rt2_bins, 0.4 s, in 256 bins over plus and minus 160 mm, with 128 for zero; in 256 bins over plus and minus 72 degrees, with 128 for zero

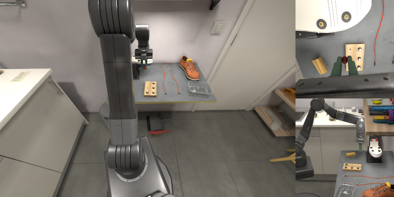R 554 -256 157, 0 0 -100, -35 -94 0, 15. Camera -96 -29 608, 61 -24 -75, -36 -93 0

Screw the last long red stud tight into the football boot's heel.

0 150 146 149 128 128 156 255
